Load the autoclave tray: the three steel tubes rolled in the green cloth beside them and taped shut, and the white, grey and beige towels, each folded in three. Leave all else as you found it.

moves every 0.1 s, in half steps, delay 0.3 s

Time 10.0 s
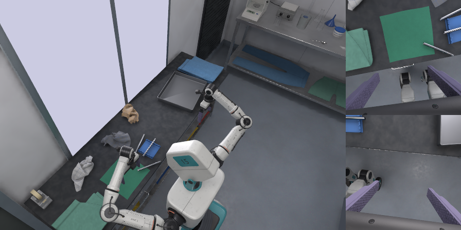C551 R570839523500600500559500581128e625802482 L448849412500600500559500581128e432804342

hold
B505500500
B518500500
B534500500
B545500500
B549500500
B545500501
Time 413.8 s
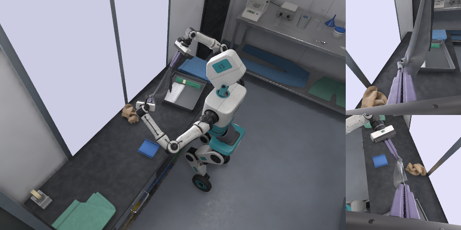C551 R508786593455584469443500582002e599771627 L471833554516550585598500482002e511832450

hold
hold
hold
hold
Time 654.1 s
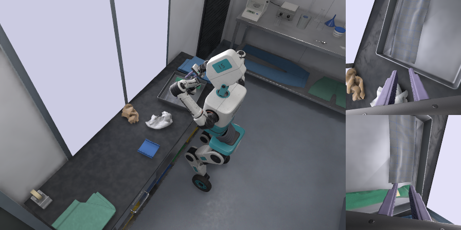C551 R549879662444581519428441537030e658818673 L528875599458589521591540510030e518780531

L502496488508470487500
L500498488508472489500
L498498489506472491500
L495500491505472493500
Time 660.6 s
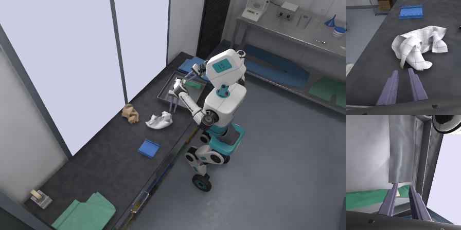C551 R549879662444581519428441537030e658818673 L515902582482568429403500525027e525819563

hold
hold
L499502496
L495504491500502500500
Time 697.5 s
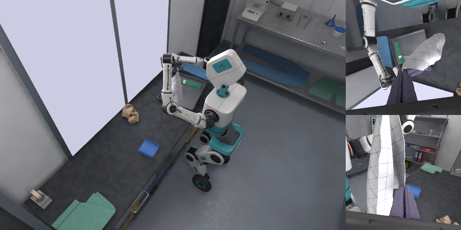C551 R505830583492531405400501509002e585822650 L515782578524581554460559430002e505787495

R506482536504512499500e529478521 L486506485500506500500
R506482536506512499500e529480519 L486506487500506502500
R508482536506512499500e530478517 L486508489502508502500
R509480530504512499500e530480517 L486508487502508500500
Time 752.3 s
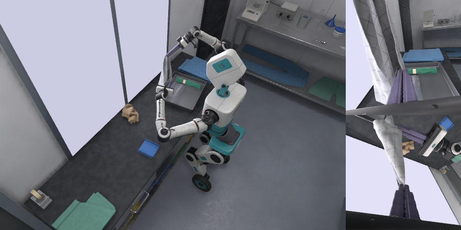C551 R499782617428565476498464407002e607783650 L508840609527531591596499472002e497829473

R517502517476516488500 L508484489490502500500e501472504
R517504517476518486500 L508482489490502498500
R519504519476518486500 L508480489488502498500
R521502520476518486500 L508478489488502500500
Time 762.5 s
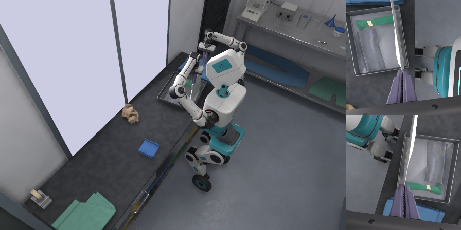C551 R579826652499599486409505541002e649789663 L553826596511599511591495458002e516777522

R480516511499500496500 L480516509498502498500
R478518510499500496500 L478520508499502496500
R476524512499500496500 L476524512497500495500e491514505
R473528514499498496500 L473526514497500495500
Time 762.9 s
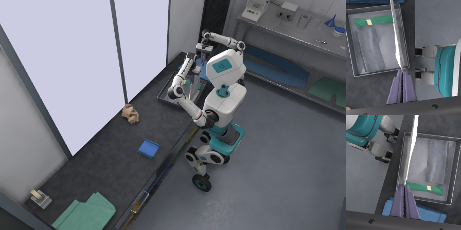C551 R576830653502599484409509540002e645789664 L550829597514599509590492458002e514780523

R471532513499498494500 L471532513497502495500
R469536515499500494500 L467536515497502495500
R469536515501500494500 L467536515497500495500
R471534515501500496500 L471534515497500495500
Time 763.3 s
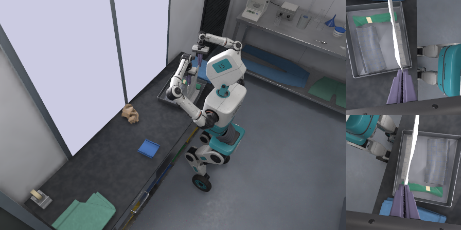C551 R570835656506598482409513539002e639789664 L545834600517598507589487457002e512783525

R471532513499500496500 L471530513497500495500
R471530515497500495500 L471530513497500495500
R471530515499498496500 L471530513497500495500e496516511
R473528514499498496500 L473528514
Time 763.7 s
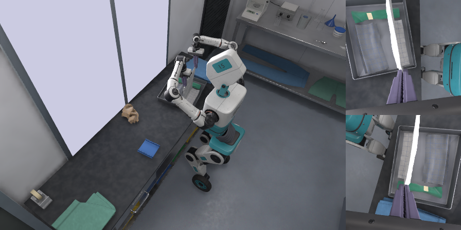C551 R563842659511598482410517539002e631791664 L538842603521598504589482457002e509789527

R476526512499500496500 L476524512498502498500
R478524510499500496500 L476524512499502496500
R480520509 L480520509499500496500
R485514506498500498500 L487514506
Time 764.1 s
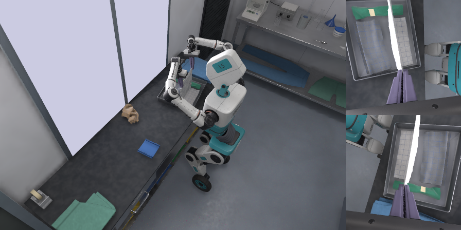C551 R557849662515597480410521538002e622794664 L532848606524597502588479457002e507794530

R493506503 L493508503
hold
hold
hold
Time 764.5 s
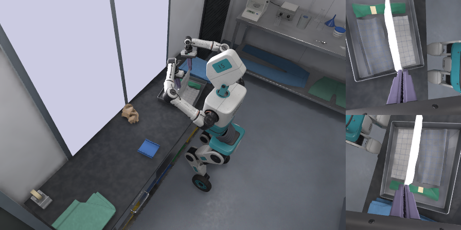C551 R553853664517596479411524538002e615796663 L528852607527596501587476457002e506797532

hold
hold
hold
hold
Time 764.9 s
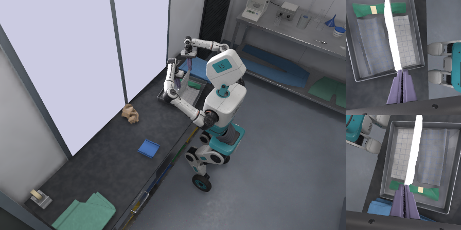C551 R553853664517596479411524538002e615796663 L528852607527596501587476457002e506798532

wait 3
R507504497500500498500 L507504497498500498500
R515508494501500496500 L515508494497500495500
R520510491499500494500 L520510491497500495500
R524512490499498494500 L522512488496502497500
R526514488499498494500 L524514488496502497500
R526516488499500496500 L526516488497500495500
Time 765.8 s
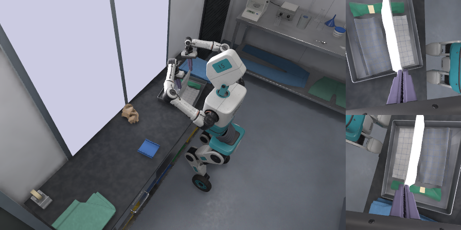C551 R555854663519596480411525538002e616796663 L530853607528596500587474457002e506798532

R524518488499500496500 L525518486497500495500
R527518486497500495500 L525518486497500495500e497502493
R527520486e523500506 L526520488
R529524487498500498500 L529524487498500498500
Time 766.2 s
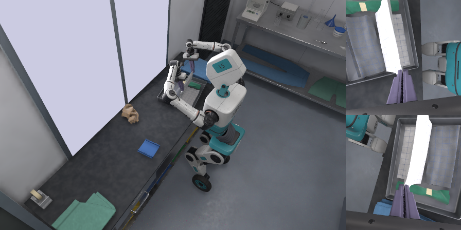C551 R561857660522595479412529537002e620797665 L535857604531595497586471457002e505800532

R529524485498500498500 L529526487
R529528487498500498500 L527528486499500496500
R529530487499500496500 L529530485
R529532487 L529534485496500497500
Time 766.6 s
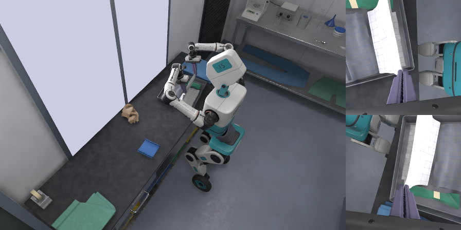C551 R567862658525594478412531537002e625797666 L541862601533594496585469458002e504800531

R529534487501500496500 L527534486
R528534489 L528534489498502500500
R526532488500500498500 L524532488
R524530490 L524530488e500504502
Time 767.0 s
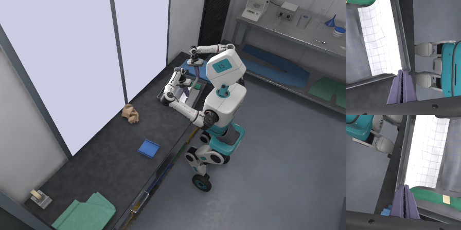C551 R574869655527594478413533536002e630800669 L548868598535594494584466458002e503803530

R522530490 L522528490e500502500
R520528489 L520526489
R515522492 L516522491
R513516494 L511518494
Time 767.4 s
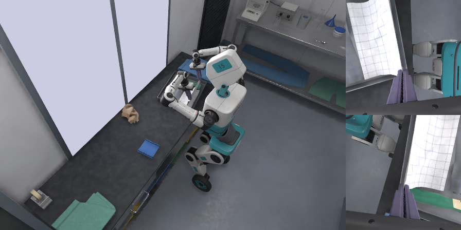C551 R579876652528594478413534537002e634803670 L553875596534594493584466458002e502805530

L507510497
R502502498
hold
hold
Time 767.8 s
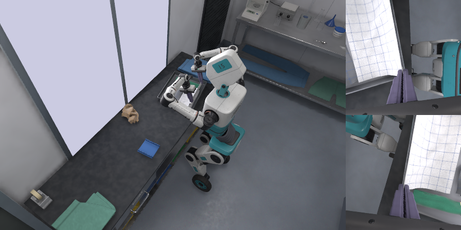C551 R583880651528594478413534537002e638805671 L556880594534594494584466458002e502807531

R495504503 L495502503
R489506504 L491506505498500498500
R485508506500498498500 L487508506
R485510508 L485508508
R484512509 L483510507
R482512509498500498500 L483510507498500498500
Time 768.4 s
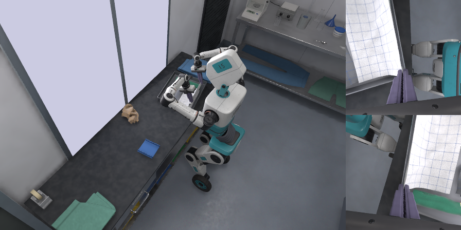C551 R582881651528594478414534537002e637805671 L556881595535593493584465458002e502808531

R482512509 L482510509
R483512507498500498500 L482512509499500496500
R482512509499500496500 L482512509499500496500
R482512509497500493500 L480512509497500495500
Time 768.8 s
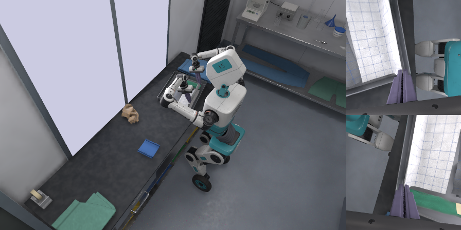C551 R578883653529593478414536536002e632806671 L552883596536593492583464458002e501810532

R480514509497500493500 L480514509497500493500e501512508
R480516511499500494500 L480516509497500493500
R480516511499500494500 L478516510497502495500
R478518510499498494500 L478518510497502495500
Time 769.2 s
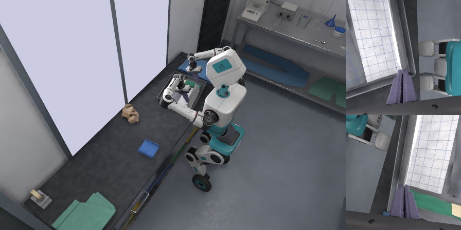C551 R574886655533591476415540535002e625808670 L548885598539592491582461459002e501814533

R476520512499498494500 L478520512497500495500
R476520512499500494500 L476520512495500495500
R478520512499500494500 L476520512495500493500
R478522512497498491500 L476522510495500493500
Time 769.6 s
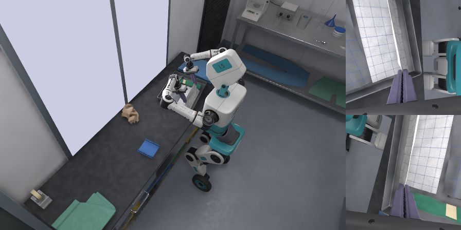C551 R569890657537589475417544534002e617810669 L543889600543589488580456459002e501817535

R476522510497498491500 L476522510495500493500
R476524512499500492500 L476524510495502493500
R480522513499500492500 L478522510495502495500
R482520511499500492500 L482520509495500495500
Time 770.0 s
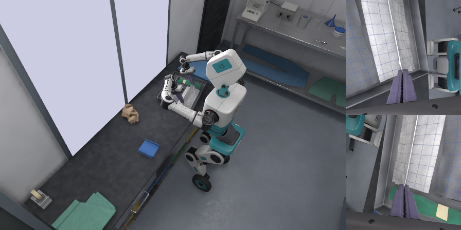C551 R564894659543587474420550533002e607815666 L538893603548586485577450461002e502823538

R486518508499498492500 L485518508495500495500
R489514504499498494500 L487514506497500495500
R491510505499500496500 L493510505
R495508503 L495506503498500498500
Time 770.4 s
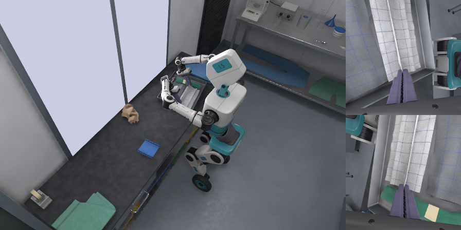C551 R559899662548583472423555532002e596822660 L533898605553583481574445462002e505829544

R498504502500500498500 L498504502
hold
hold
L498500500
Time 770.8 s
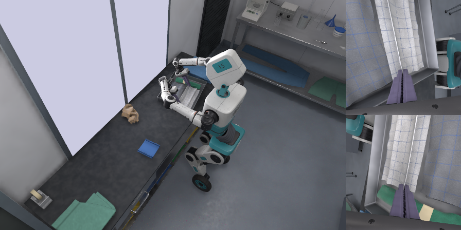C551 R557901663551581472425558531002e591827657 L531900606555581480573442464002e508832547

hold
R502500498500500500514 L500500500500500500506
R502498498500500500506 L502498498
R504496499500500500509 L504498499500500500509
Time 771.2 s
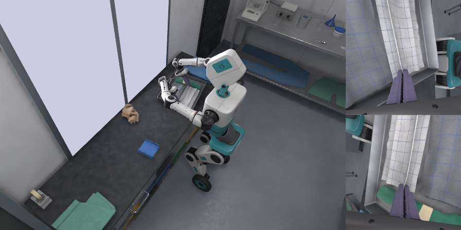C551 R557901663552581472425558531002e590827656 L531901606555581479572441464002e508832547

R504496499 L504496499
R504496499 L505496497500500500505
R504496499 L505496497
R502498498498500500505
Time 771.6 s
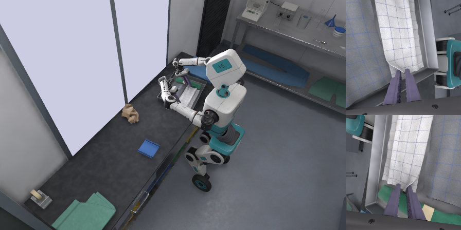C551 R558901662552581472425558531016e591826657 L531900605555581479572441464011e508832547

hold
R498500500500500500500 L498498502
R493496503 L493496503
R488490508502500502500 L487492506502500500500
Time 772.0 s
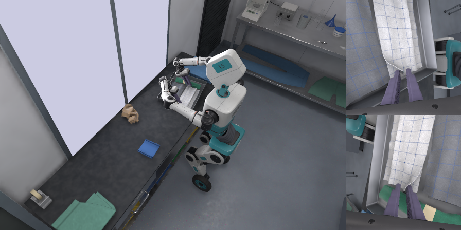C551 R558900662552581472425559531016e592826657 L532900605555581479572441464016e507831546

R482486511 L480486509502500502500
R476480512502500502500 L476480510501500504500e507482509
R474478512501500504500 L474478512501500504500e510480512
R478476512503500507500 L474476510503500505500
